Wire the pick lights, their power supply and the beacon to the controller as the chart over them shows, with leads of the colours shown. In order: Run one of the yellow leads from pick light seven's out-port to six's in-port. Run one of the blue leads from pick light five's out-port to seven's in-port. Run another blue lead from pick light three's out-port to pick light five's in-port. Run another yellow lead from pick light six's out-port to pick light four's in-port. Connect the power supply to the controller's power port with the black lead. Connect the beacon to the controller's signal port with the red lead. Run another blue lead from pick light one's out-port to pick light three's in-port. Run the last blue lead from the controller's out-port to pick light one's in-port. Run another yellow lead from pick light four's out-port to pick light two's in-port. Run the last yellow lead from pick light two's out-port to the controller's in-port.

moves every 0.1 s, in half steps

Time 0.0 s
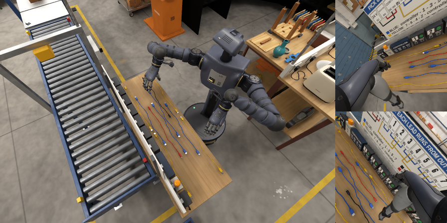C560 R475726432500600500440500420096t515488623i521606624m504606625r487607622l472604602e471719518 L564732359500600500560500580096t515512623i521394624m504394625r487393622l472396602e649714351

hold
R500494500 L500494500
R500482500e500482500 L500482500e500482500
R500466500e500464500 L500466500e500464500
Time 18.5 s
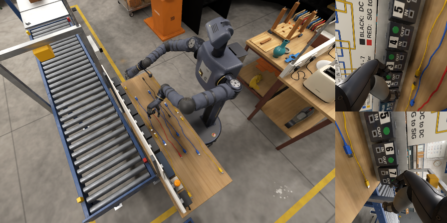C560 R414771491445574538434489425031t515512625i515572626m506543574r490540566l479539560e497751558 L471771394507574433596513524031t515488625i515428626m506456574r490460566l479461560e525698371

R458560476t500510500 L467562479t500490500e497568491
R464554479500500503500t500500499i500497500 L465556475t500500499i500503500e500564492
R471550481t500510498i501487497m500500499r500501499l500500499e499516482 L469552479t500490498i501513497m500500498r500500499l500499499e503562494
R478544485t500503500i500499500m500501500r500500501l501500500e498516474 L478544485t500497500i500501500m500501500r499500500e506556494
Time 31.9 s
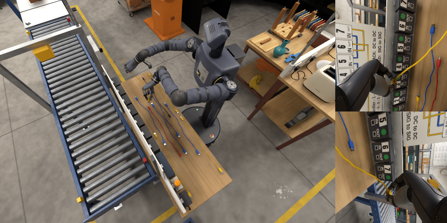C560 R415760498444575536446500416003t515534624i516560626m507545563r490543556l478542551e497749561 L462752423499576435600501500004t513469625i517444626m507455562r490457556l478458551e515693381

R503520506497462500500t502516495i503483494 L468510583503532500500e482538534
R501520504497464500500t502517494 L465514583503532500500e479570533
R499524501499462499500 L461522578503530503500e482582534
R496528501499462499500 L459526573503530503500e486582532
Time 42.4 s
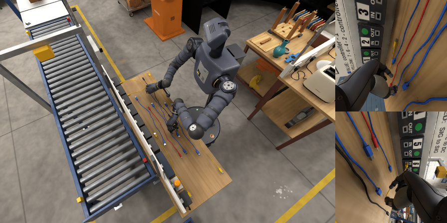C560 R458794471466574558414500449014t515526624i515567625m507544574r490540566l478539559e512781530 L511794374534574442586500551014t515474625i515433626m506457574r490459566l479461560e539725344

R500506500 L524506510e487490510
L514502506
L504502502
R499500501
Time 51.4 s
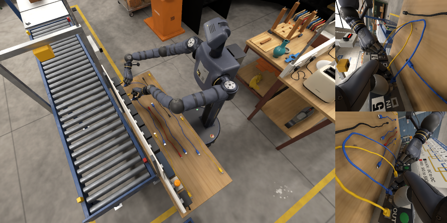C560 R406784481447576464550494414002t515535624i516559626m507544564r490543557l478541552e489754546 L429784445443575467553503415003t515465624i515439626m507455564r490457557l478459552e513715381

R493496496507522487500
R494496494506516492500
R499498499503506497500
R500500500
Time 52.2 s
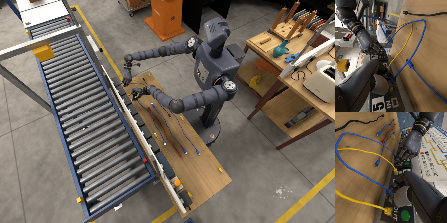C560 R405784480448581472540495409002t515535624i516559626m507544564r490543557l478541552e489753546 L429784444443575467553503415003t515465624i515439626m507455564r490457557l478459552e513715381

hold
hold
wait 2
R500500497501502499500 L499500499496502498500
R499500496501504499500 L496498496493504496500
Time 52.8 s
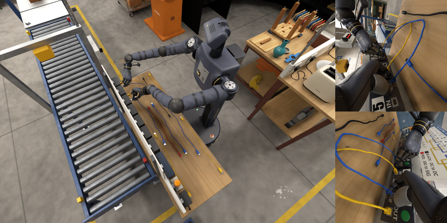C560 R405784480448581473540495408002t515535624i516559626m507544564r490543557l478541552e488753546 L429784444443575466553502415003t515465624i515439626m507455564r490457557l478459552e513715382

R496498496 L493496496494504497500
R493498496 L493498496e500504500
R493500496 L492500494e503514494
R493500496 L493502493e503514494
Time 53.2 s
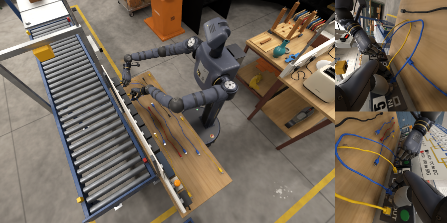C560 R404784479448581474539495408002t515535624i516559626m507544564r490543557l478541552e488753545 L427784443444575465551499414003t515465624i515439626m507455564r490457557l478459552e512714382

R496500496 L496500496
Rt500507498
Rt500508498i501493498
Rt500507498i501493498
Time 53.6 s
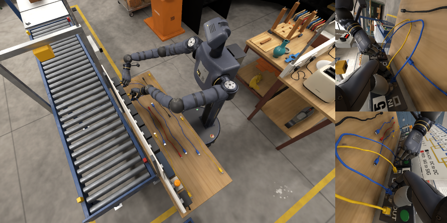C560 R404784479448581474539495408002t516535624i516560626m507544564r490543557l478541552e487752544 L427784443444575465551499414003t515465624i515439626m507455564r490457557l478459552e512715382

hold
Rt500508497
Rt500515495i502485495m500500501 Lt501485495i502514496m500501501
Rt501521492i503479492 L497502497t501480493i503519493
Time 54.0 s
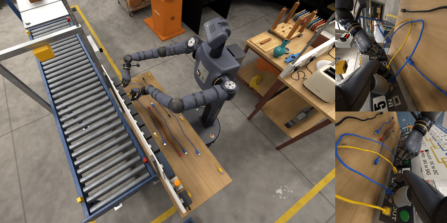C560 R404784479448581474539495408003t516535624i516560626m507544564r490543557l478541552e487752544 L427784443444575465551499414003t515465624i515439626m507455564r490457557l478459552e512715382

R496500498499500501500t501519493i503480493m499500500 L496502496i503520493m500500499r500500499
R492502497497500506500t502523491i504477490r500500499 L493502493t502479492i504522492l500500499
R487502495496500510500t503526489i505473488m500501499l500501499 L488502490t502475490i504526490
R487504493494500511500t503529487i504470485r500501499 L483502485t502472487i505529487
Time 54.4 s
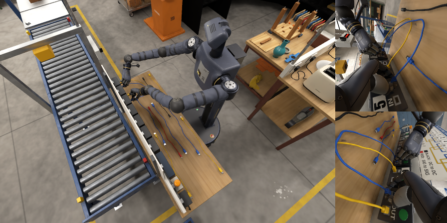C560 R403784479444578472539495408002t517535624i520560626m506545564r490542556l478542551e488753544 L426784442444575465551499414002t518464625i521440627m507455563r490457556l478459551e512715382

R485506490493500510500t502533484i501467483m500500499 L481504483t502468485i503532485
R480506488491502511500t504536481i505464480 L478506477t500465482i501535482
R479504490496502510500 L477508475t502463480i505538479
R475504488 L474508472
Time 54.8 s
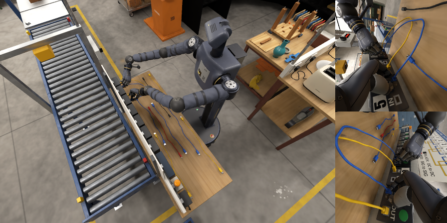C560 R402784478440573469540493408002t516536624i516560626m506545563r490543556l478542551e489756544 L424784441443575466550499414001t517463624i516439626m507455563r490457556l478459551e512715383

R472504485499500501500t504535482 L472508468t502464481r500499499
R474506484499500501500 L474508470
R475504485 L472508468i507539478
hold
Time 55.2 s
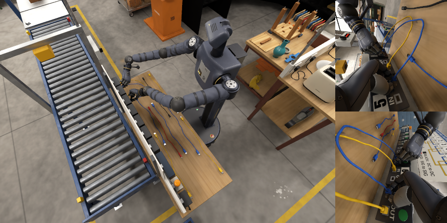C560 R401784477440573468540493409002t517535624i517559626m506545563r490543556l478542551e488755542 L424784441443575467550500413001t518463624i517439626m507455563r490457556l478459551e512715383

hold
R487502493 L488504484499498501500
R499500499500500500500 L499500499500500500500
R504500502 L503500503
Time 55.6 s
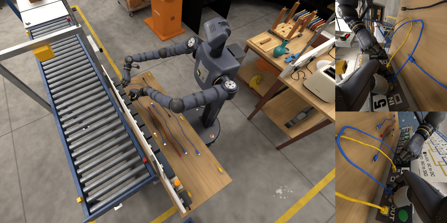C560 R401784477440573468541493409002t516535624i517559626m506545563r490543556l478542551e489755543 L424784441443575467549499413001t517463624i516439626m507455563r490457556l478459551e513715382

R506500503 L506498503500500500500
R506500500 L506498503
R504498502
R504498502t504529487i505470485m500500499r500500499 L503498503
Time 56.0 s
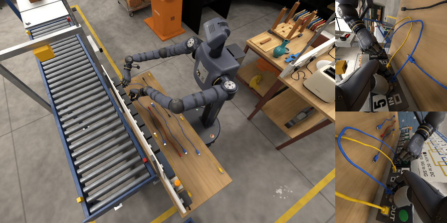C560 R402784478440573468541493409002t515535624i516560626m506545563r490543556l478542551e490756545 L424784441443575467550499413001t516463624i516439626m507455563r490457556l478459551e513715381

R504498502500502500500t504522492i504476490m500501499
Rt504525489i505473487 Lt505467483i507537481
Rt505529487i506470485 Lt504472487i506532485m500499499l500499500
R501498501t506533484i507467482 Lt505469485i507535483 B500500500
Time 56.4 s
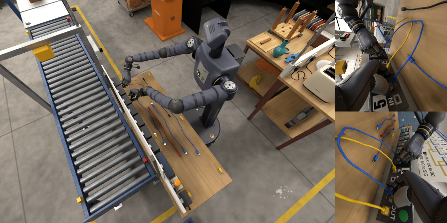C560 R402784478440573468540493409003t514535624i516560626m506546562r490543556l478542551e490756545 L424784441443575467550499413001t516463624i516439626m507455563r490457556l478458551e513715382

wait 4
R501498501
hold
hold
Rt505531486i506468484 Lt505469486i507533484
Rt503516495i503484494 Lt502485495i503517495
Rt500499500i499500500 Lt500501500i500499500
Rt500498500i499502500 Lt500501500i500498500
Rt500497500i499502500 Lt500502500i499497500
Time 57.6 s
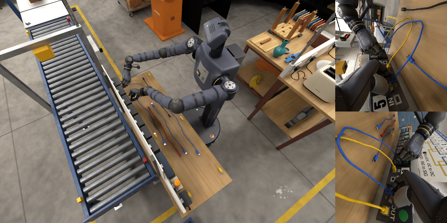C560 R402784478440573468540493409006t515533624i515562626m506546562r490543556l478542551e490756545 L425784442443575467550499413005t515466625i515437627m507454562r490456556l478458551e513715382

Rt500497500i500503500 Lt500503499i499497499
Rt500496500i500504499m500500502r500498502l500499502 Lt500506499i499495499m500502503r500502502l501501502
Rm500498506r500499504l500499503 Li500498499m500500504r500501504l500501502
Ri499501500m500498508r500497505l501498506 Lt500503500m500501507r500502507l501502505
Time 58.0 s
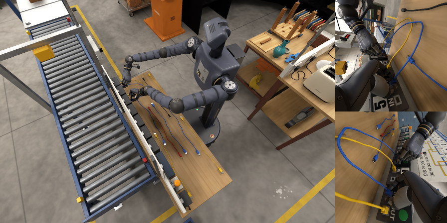C560 R402784478440573468540493409011t515529624i515566625m506545564r490542558l478541552e490756545 L425784442443575467549499413012t515471624i515433626m507456564r490458558l478459552e513715382

R501500499m500499508r500499506l500499503 L501500499i500501500m500501504r500500504l501503504
Ri500499500m500500505l501498503 Li500501500m500502505r500500502l501502505
R510492502m500499503r500500504l501499503 L508492500m499501504r500500502l500501504
R521482508m500500502r500500502l501499503 L523482501i500501500
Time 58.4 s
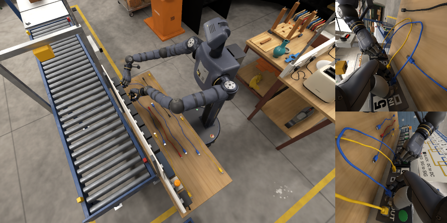C560 R403784478440573468540493409011t515528624i515566626m506543572r490540564l479539557e490756546 L425783442443575467550499413011t515472624i515433626m507457571r490458562l478461558e513715381

R535472508500502500500m500500502r500500502 L541472494500496500500m500500502r500500502
R547468500500508500500t501499500i500501500l500500501 L557468482500490500500t500502501i500500499m500499502r500500502
R553468489501516499500t501498500i500502500 L567470463500482500500i500499500
R556472480501524499500t500498500 L573472449500474500500i500499500m500499502r500501501e524484447
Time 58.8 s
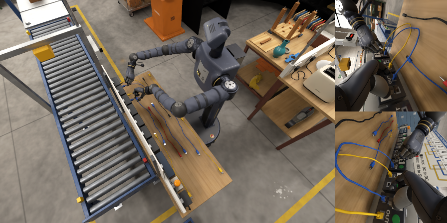C560 R412777478438574473534493406012t515528624i515566625m506543574r490540566l479539559e496755554 L437777438445575463556500417013t515473625i515433625m506457573r490459565l478461559e517712371

R556478472501526499500 L578478440500470500500r500501501l501500500e527484447
R554482470500524500500 L577482435499470499500
R553486469500524500500 L570486428499470499500
R553490466501524499500 L561490419499472499500
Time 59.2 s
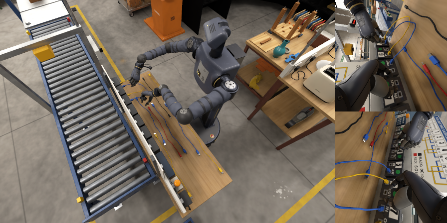C560 R422774473434574484518494402014t515526624i515567625m506543574r490540566l479539559e500755560 L452773425453575454570500429014t515474625i515432626m506456574r490460566l479461559e524710359

R550490463501522499500e503508497 L557492412499472499500e542490446
R548492463501522499500e505530476 L555494409499474499500e545488449
R546496464501522499500e508546462 L553496411499474499500e548492449
R548498463500522500500 L556500414499474499500e551498452
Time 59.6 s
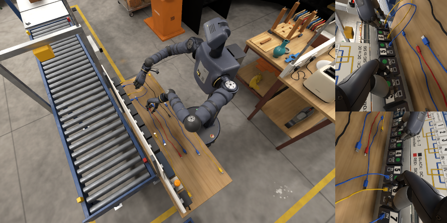C560 R434772465433574497499495400014t515526624i515567625m506543574r490540566l479539559e502761555 L466771404465575444584500446014t515474625i515432626m506456574r490460566l479461559e534708347

R546500462500522500500 L559502414499474499500e553498455
R545500463501522499500 L560502415499474499500e556500458
R543504461503522500500 L560504415499472501500e559500458
R543506461503524500500 L560506415500472500500
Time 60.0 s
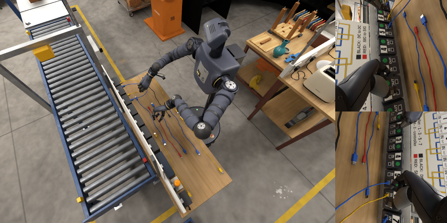C560 R443772458434575507484495401014t515526624i515567625m506543574r490540566l479539559e503770544 L478772388475575439592500461014t515474625i515432626m507456574r490460566l479461559e547708337

R543506461501524499500 L559508417499472499500
R542508460501524499500 L560512418499472499500
R541512461503526500500 L561514419499470499500e566506471
R541516461503528500500 L561516419499468499500e563504476
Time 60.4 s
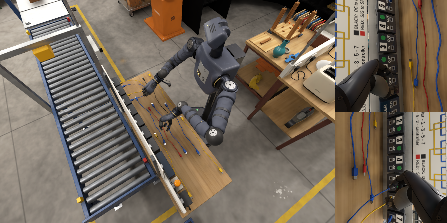C560 R453774449437575522464497407014t515526624i515567625m506543574r490540566l479539559e505777528 L493774367490575435599499485014t515474625i515432626m506456574r490460566l479461559e562710329

R538520461503530500500 L559518422499466501500e557506482
R535524464503532500500 L558524425499464501500
R532526467501532499500 L555526433499464499500
R526528470501532499500 L551528443499464499500
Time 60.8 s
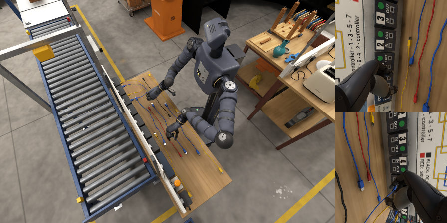C560 R460778443443575535446498416014t515526624i515567625m506543574r490540566l479539559e510782512 L505778352505575434600500507014t515474625i515432626m506456574r490460566l479461559e574712326

R522528474503532500500 L546528456500462500500
R517530481503532500500 L546530467500462500500
R513532485501530499500 L544532477499464499500
R509532486501530499500 L540532487499464499500e483518505
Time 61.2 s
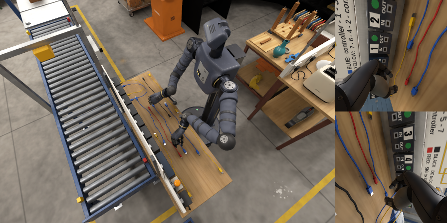C560 R466786438456575550425499434014t515526624i515567625m506543574r490540566l479539559e515784501 L518786343525575439593500538014t515474625i515432626m507456574r490460566l479461559e577716326

R506530489501526499500 L533530494499468499500e480516505
R503530494500520500500 L528530498500478500500e490516504
R501530499500512500500 L521530502500488500500e494516503
R503526500 L514526503e493514504
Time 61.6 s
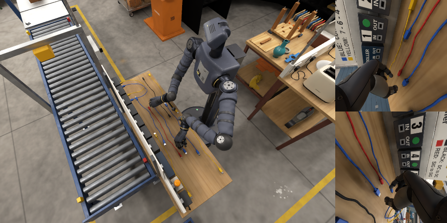C560 R467792436464575556416500446014t515526624i515567625m506543574r490540566l479539559e518784496 L524792342536575444585500553014t515474625i515432626m506456574r490460566l479461559e574720326

R500518500 L506516503
L501506501500500500500
L500502500
hold
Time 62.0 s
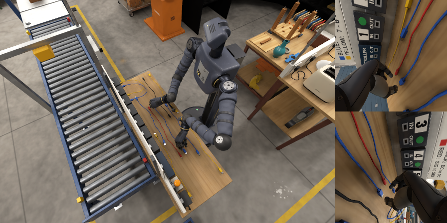C560 R467795436464574556416500446014t515526624i515567625m506543574r490540566l479539559e518785496 L525795342536574444584500554014t515474625i515432626m507456574r490460566l479461559e574721327

hold
R500508503 L503508497
R500522506 L507524493
R498532507501502501500 L507534490500502500500
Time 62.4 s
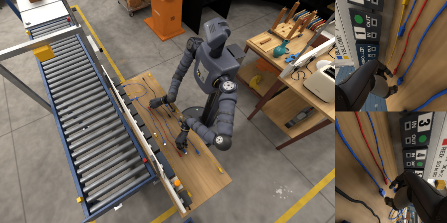C560 R467798437464574557416500446014t515526624i515567625m506543574r490540566l479539559e519785497 L526798341536574444584500554014t515474625i515432626m506456574r490460566l479461559e574722327

R498534504 L506534492
R500530503 L504530496
R500524503 L501524499
R499516501 L500516500
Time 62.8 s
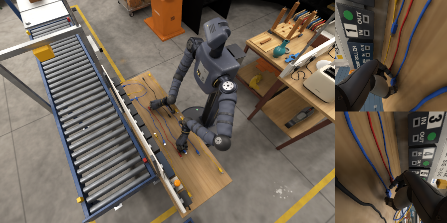C560 R466804438464574557415500447014t515526624i515567625m506543574r490540566l479539559e521786499 L527804340536574443585500553014t514474625i515433625m507456574r490460566l479461559e574725327

hold
Lt501500499
Rt501501500i500499500 Lt501497499i500501500
Rt500505500i500495500 Lt501494500i500505500
Lt501495500i501505500
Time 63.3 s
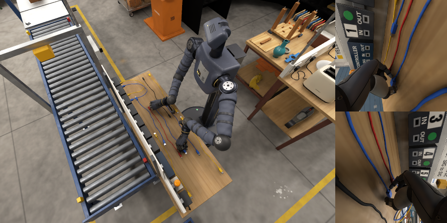C560 R466804438464574557415500447013t514527624i515567626m506543574r490540566l479539559e521786499 L527804340535574443585500553012t514472624i515433626m507456574r490460566l479461559e574725327

Ri501494500 Lt501496500i501506500
Rt501504500i501493500 Lt501495500i501507500
Ri501493499 Li501508499
R501504501t500504500i501492499 Lt500496500i501509499
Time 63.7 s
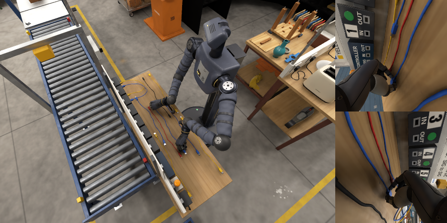C560 R466804438464574557415499447005t515533624i515563626m506543574r490540566l479539559e521786499 L526804340535574443585501553005t515466625i515436627m507456574r490460566l479461559e574725327

Rt500504500i501491499 Lt500495500i501510499
Rt500503499i501493498 Lt501498499i501506498
R501504501t501508497i502488496m500500498r500500498l500501498 Lt501492497i502512496m500500498r500500499l500499499
Rt502514495i503483493m500500497r500500497l501500497 Lt502487495i503517493m500500497r500500497l500500497
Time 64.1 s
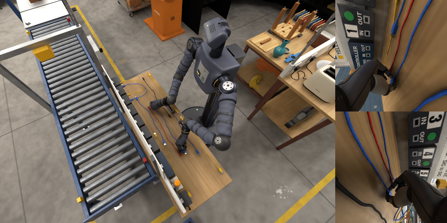C560 R466804438464574557415499447003t515533624i515560626m506543574r490540565l479539559e521786499 L526804340535574443585501553003t515465624i515438626m507456574r490460566l479461559e574725327

Rt502515495i503483494m500500497l501501497 L504506502t502484495i504520493m500500497l501500497
Rt502515495i503483494m500500497r500500497l501501498 Li503519493m500500497r500500497l501500497
Rm500500497r500500497l500500498 Lm500500497r500500497l501499497
Rm500500497l500500498 Lt501486495m500500497
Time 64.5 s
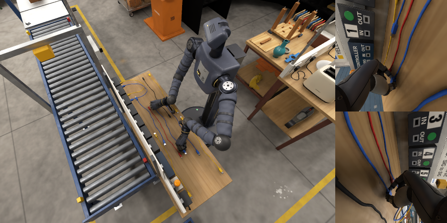C560 R466804438464574557415499447002t515534624i515560626m507544570r490540561l479540555e521786499 L526804340535574443585501553002t515464624i515438626m507456570r490460562l479461555e574725327

R501498501m500500497r500500497l500500498 L504500502m500500497r500500497l500500498
R501488501 L503490503m500500497l500500498
R501474499t501513496i502485495m500500497r500501497l500501498 L500476503m500500497r500499497l500500498
R503462494t501508498i502490497m500500497l500501498 L497462503t501490497i502513496m500500497l500499498e502476496
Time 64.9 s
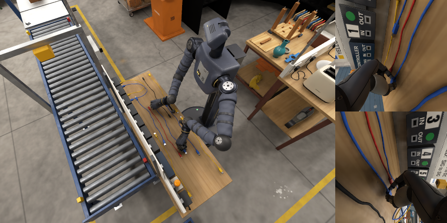C560 R466801438464574557415500447003t515534624i516560626m507544567r490540558l479540553e520786498 L527802341535575443585500553002t515465624i515439626m507456566r490459559l479460553e575724327

R504458493t501506498i502492497 L497458506t501494498i501509498m500500497e499478499
R506460492t501507498m500501498r500502499 L494460508t501493498m500499498r499499499
R504472493i501492498m500501499 L496472507l500499500
hold
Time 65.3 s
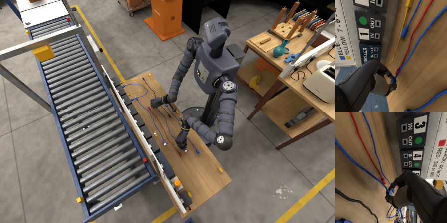C560 R467794436464574557415500447004t515533624i517559625m507544564r490542557l478541552e519785495 L526794342535575444585500553003t515466624i515439626m507455564r490458557l479459552e575720326

L500498500
hold
hold
R500492500500496500500 L497488503500504500500
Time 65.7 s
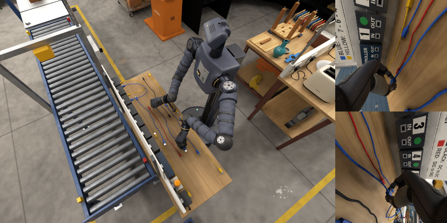C560 R467793436464574557415500447004t515533624i516560626m507545564r490543557l478541552e519785495 L526793342535574444585500553004t515466624i515439626m507455564r490458557l478459552e575720326

R501480501500492500500 L494470503500508500500
R500470503499486501500 L484452501499514501500
R498462504497482500500 L470438504500518500500
R497456506499478499500e476492518 L452430510500522500500
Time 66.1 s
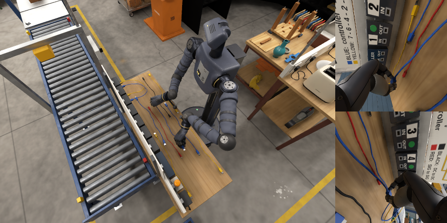C560 R467788436460574554420499440004t515533624i516560626m507545564r490543557l478541552e517784497 L523786342531574441589500546004t515466624i515439626m507455564r490458557l478459552e578716325

R493454507500474500500 L437428518500526500500
R488456508500472500500e486494514 L433430531500530500500e476464504
R487458510499470499500e475492529 L434434546501532501500e467464506
R486464511499468499500 L440442562501534501500e460472510
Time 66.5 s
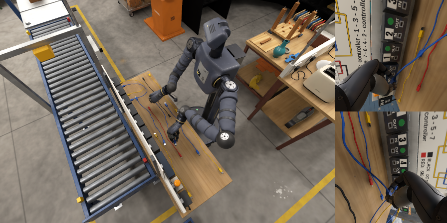C560 R465777437449575543435499424004t515533624i516560626m507545564r490543557l478541552e512783502 L507769349516575436597500524004t515466624i515439626m507455564r490458557l478459552e573709326

R481468512499466501500t502510498i501491497e472488543 L444452575501534501500e452476513
R478476512500466500500t502509498 L443464579501536501500e444480520
R477482511499466499500t502508498i501492497 L440474582500536503500e440480521
R476490512499464499500t502509497i501491497r499500500 L440486582501536501500t501491497r500499500
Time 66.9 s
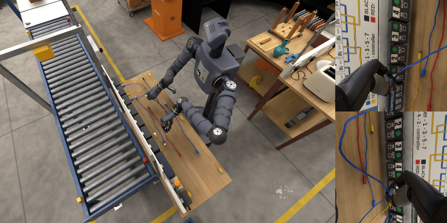C560 R460772439440575528457499410004t516533624i516560626m507545564r490543557l478541552e506780512 L494760366498575434600501498004t515466624i515439626m507455564r490458557l478459552e561704330

R474494511497464500500t501511497i501489497l500501500 L439494583501536501500t501492497
R473502509497464500500t501512496i501488496m500500499r500500499 L441506581501536501500t501491498
R472508508497464500500t501514495i502486495 L447516578501538501500t502490497i502511496e451506530
R472512508499464499500t502515495i503484494r500501499l500500499 L452524571501538501500t501488497i502513496r500500499e461508523
